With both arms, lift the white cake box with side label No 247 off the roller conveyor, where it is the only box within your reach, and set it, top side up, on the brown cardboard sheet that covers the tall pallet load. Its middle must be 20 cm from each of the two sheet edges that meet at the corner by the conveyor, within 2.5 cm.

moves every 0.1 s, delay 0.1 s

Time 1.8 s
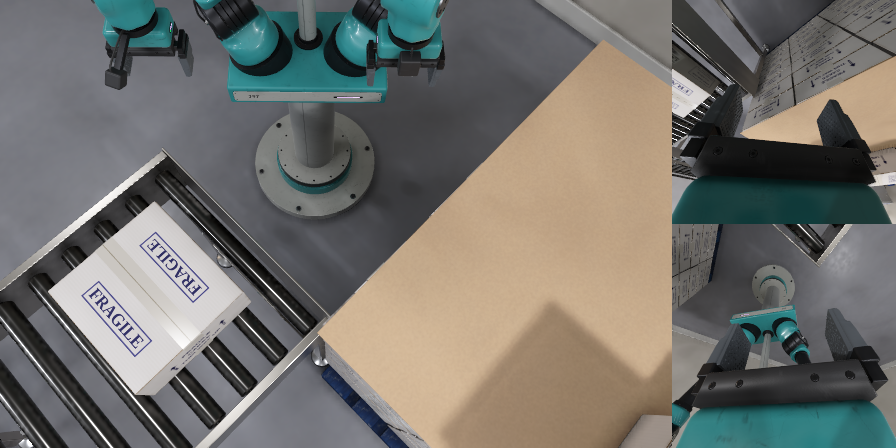C571 R428679385499600500400499500094 L531680380500600500600500500094

hold
R499502499499501501500 L498502498500499501500
R497505498497502502500 L494504495500497503500
R493509496495504504500 L488508489501494506500
R488514494491506507500 L482513483501490509500
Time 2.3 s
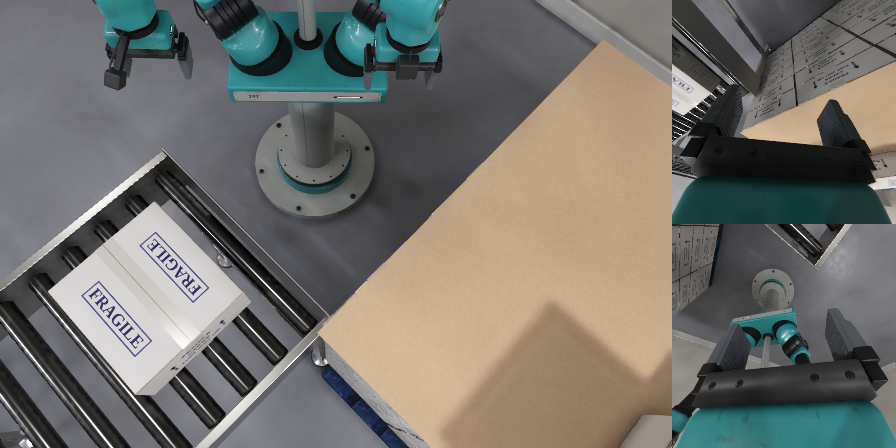C571 R428680384497600497400497503094 L529682378497600501600503503094

R483520490487508509500 L474519475502486512500
R478524488484510510500 L466523470503482515500
R474528485483511510500 L462526465504479516500
R473528486482511509500 L461526464505477517500
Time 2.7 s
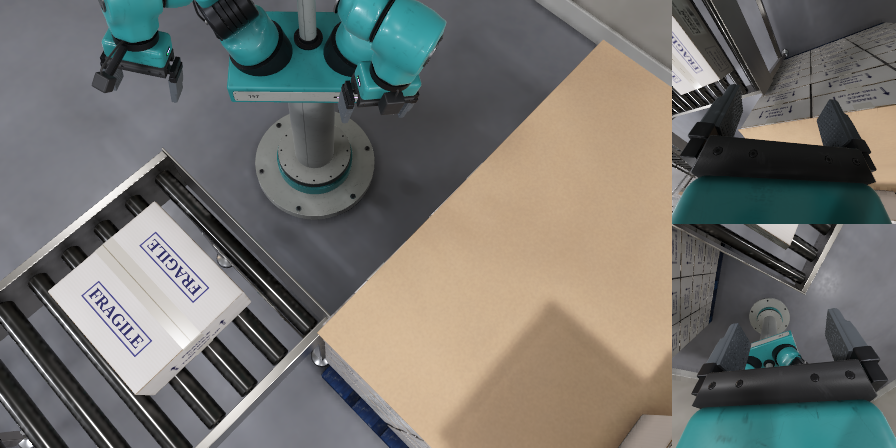C571 R419689379482596478403486518094 L517691367478597502594521526094

R473527485482510507500 L459526462506477517500
R473527485483509506500 L460526462506476517500
R473527486484508505500 L460526462507476517500
R474527487485507504500 L461526463507477517500
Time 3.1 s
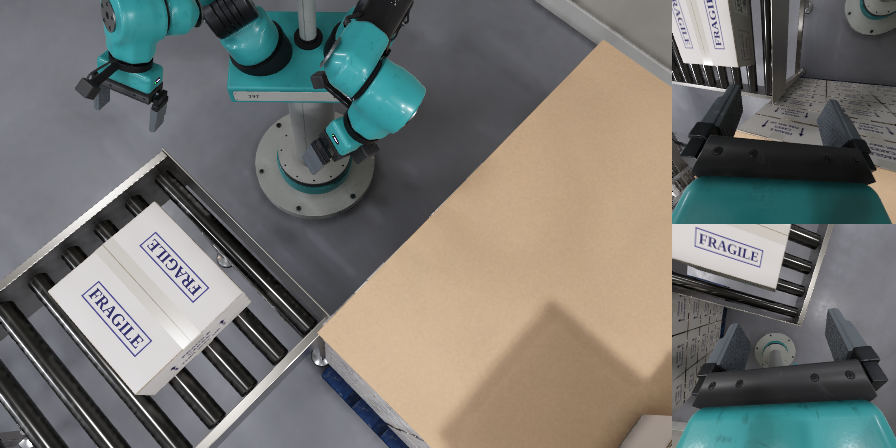C571 R408701373468585459408483536094 L499702351454589498571538559094

R474527487486507502500 L462527462508477517500
R475528487487507501500 L464526462509478517500
R474529487488506500500 L464527461509478517500
R474529487488506500500 L466528461509478518500
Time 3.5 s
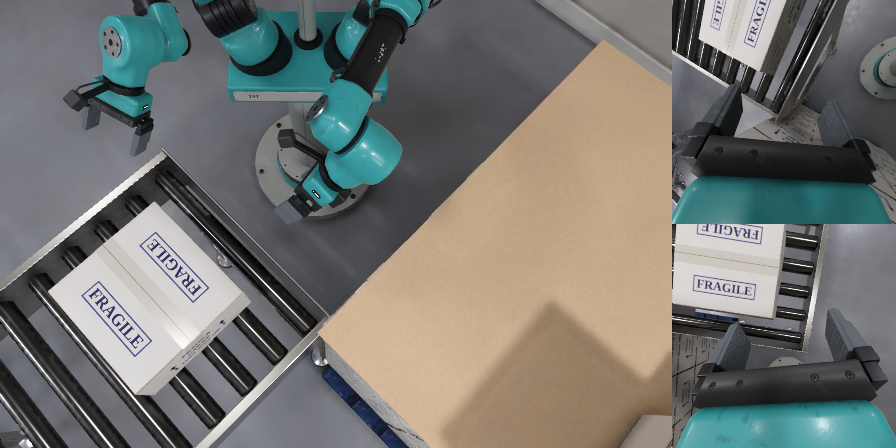C571 R398712368461576448412488547094 L485712337438578492542541581094

R474530487489505499500 L467530460510479518500
R474532486491505498500 L469531458510479518500
R472533486492505498500 L471531459510480518500
R471535484492505498500 L474534457510480519500
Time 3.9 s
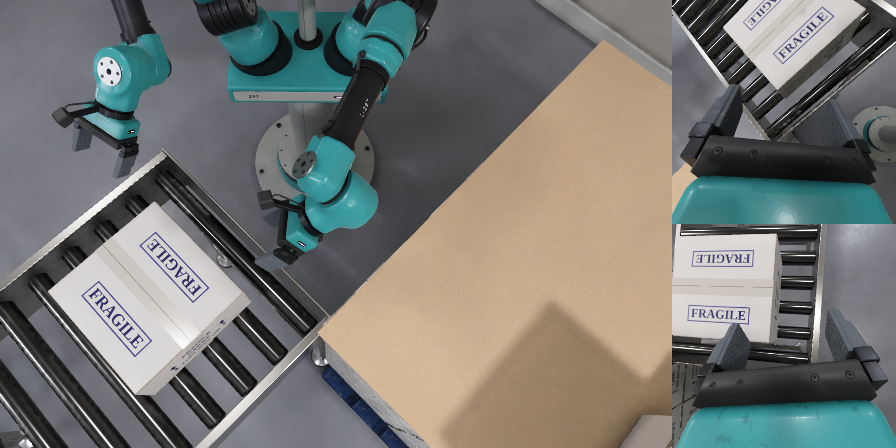C571 R386727361458567439417498555094 L469727317423560478498532595094

R470537485493504498500 L477536457509480519500
R470537484494503499500 L482537456508481519500
R470537484494502500500 L487537458507482518500
R469539484495501500500 L490539459506483517500
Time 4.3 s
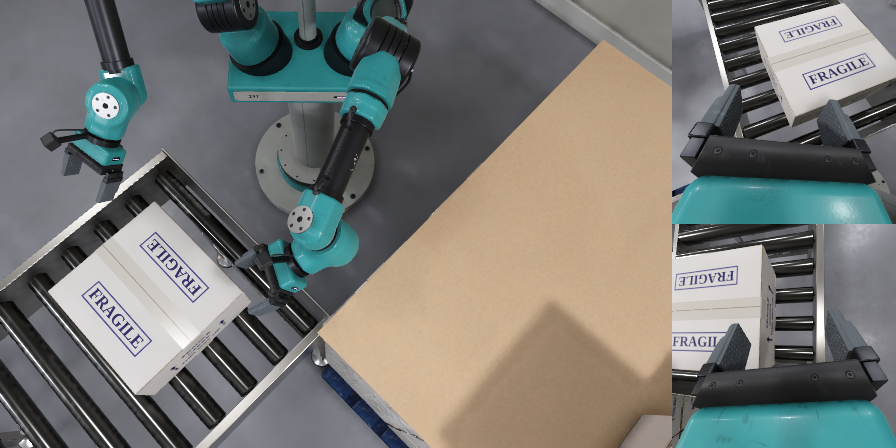C571 R373743354456562435420506560094 L459743298417541462464513593094

R472536487496501500500 L494534464504485515500
R478530489496500500500 L498529471503488512500
R484521493 L500520480502491508500
R490514496498499501500 L501514487501494505500
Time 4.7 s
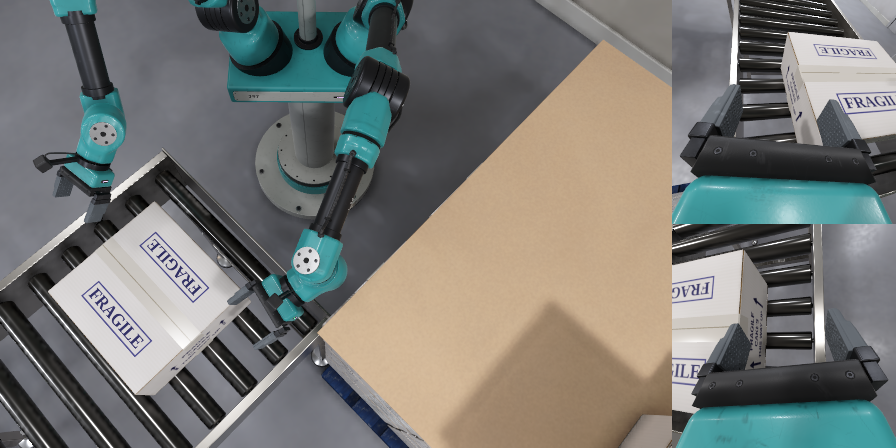C571 R362757348455558432420510560094 L457757284419528448445497584094

R495506498 L501505493
L500503497500499501500
hold
hold
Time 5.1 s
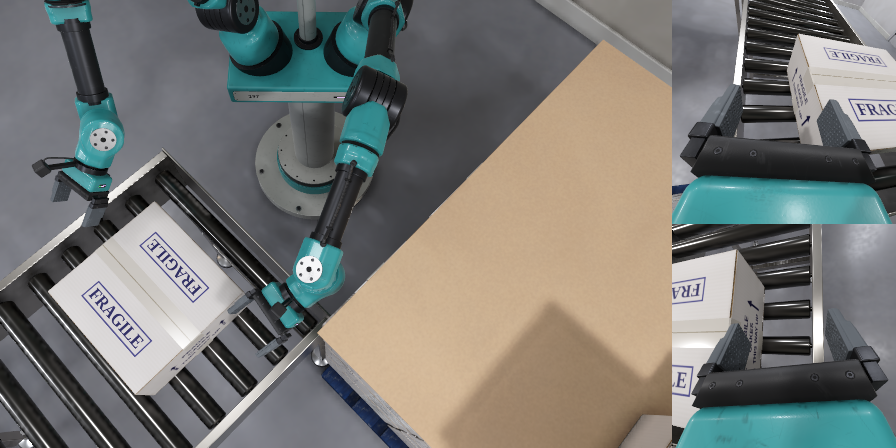C571 R360760347455556430420510559094 L457759281421526445442495581094

hold
R500504498 L501501499
R500510497 L502502497
R500520494 L503508494
R501526491 L502515492
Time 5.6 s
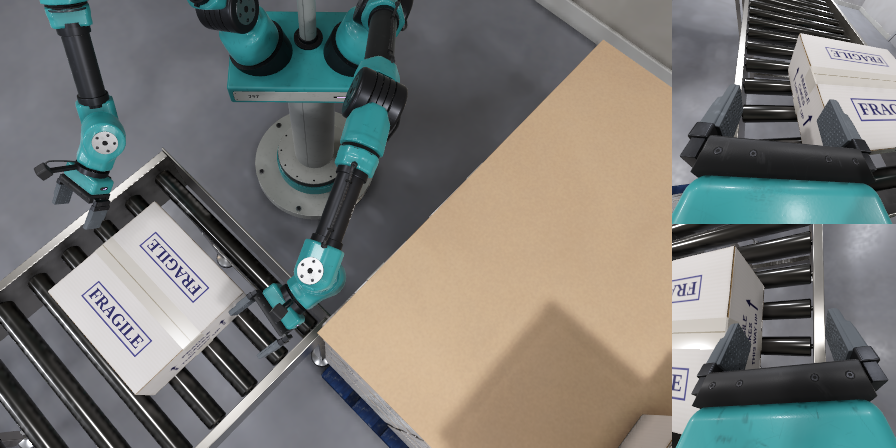C571 R360763346455556430420510559094 L458760280421526445442495581094

R501528488 L498526491
R500525488 L495530491
R500519488 L492529492
R500513489 L490524493
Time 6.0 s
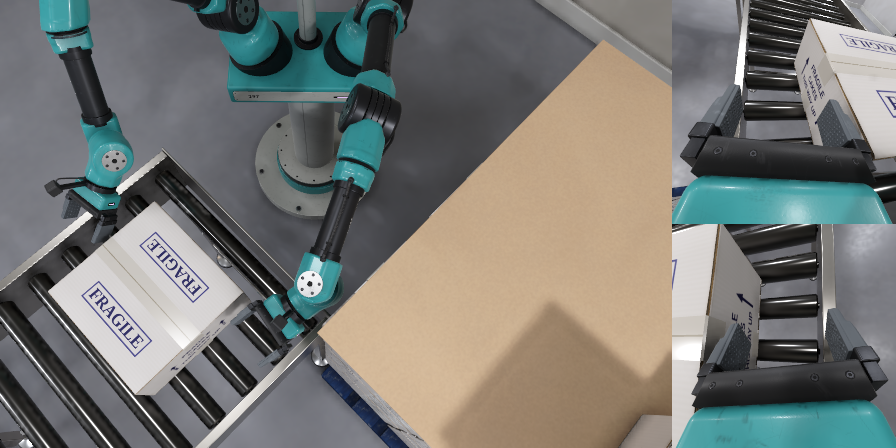C571 R360773342455556430420510559094 L457769277421526445442495581094

R502506490 L491514496
R505502491 L495506497
R507500494
R508500497 L499500500
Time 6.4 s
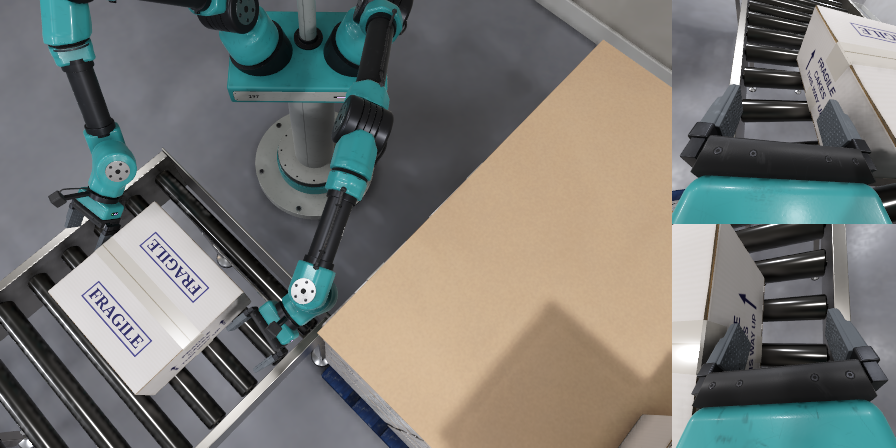C571 R362777337455556430420510559094 L454776275421526445442495581094

R510500503
R514500509
R519500514 L500500501
R522500517 L498500502
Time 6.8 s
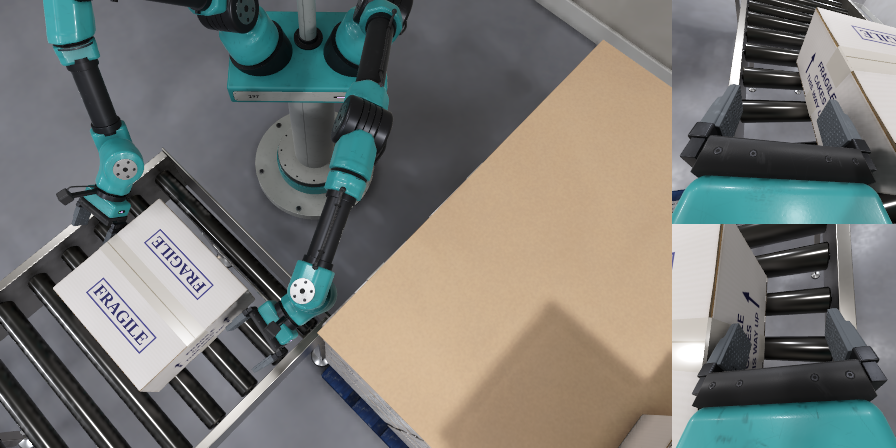C571 R366777340455556430420510559093 L453776275421526445442495581094

R521500516 L496500503
R517500512 L495500504
R511500506 L496500505
R508501501 L496500505
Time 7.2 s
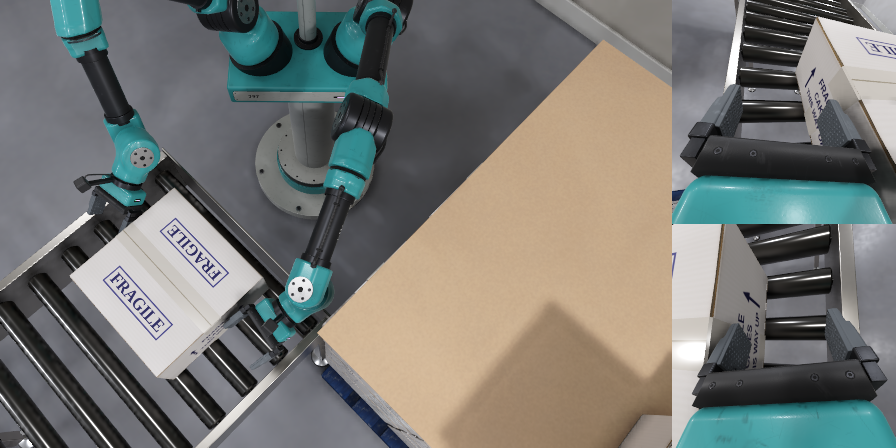C571 R373777346455556430420510559093 L452776277421526445442495581094

R507501497 L494500506
R508501495 L491501508
R508501493 L489500510
R509500492 L486499512
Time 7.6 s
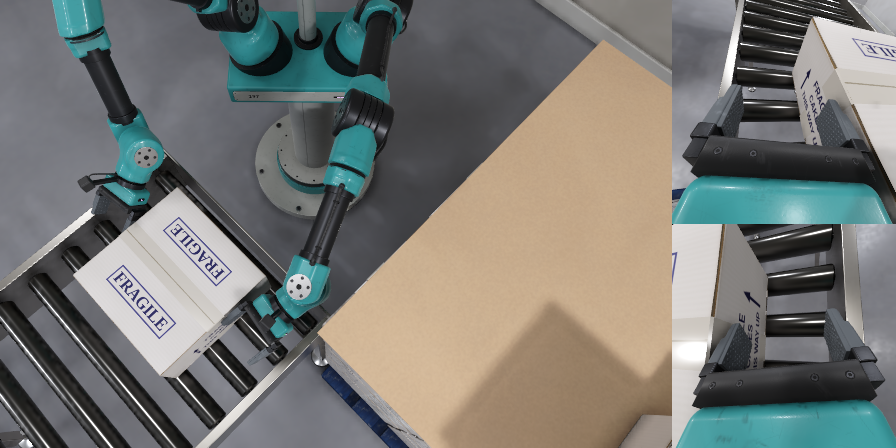C571 R375776346455556430420510559090 L451776278421526444441495580091

R508497492 L485496511
R508491493 L485490509
R509482494 L485481508
R509476494 L485476508
